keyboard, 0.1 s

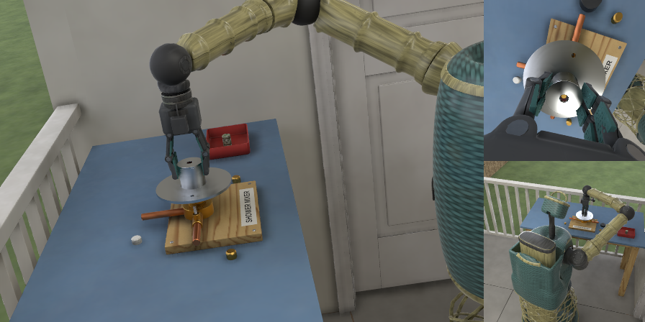R -198 564 1324, 0 100 0, 100 0 1, 54. Base. Camera 702, -6 39 92, 99 15 0

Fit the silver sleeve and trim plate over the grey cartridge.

> f3 x10
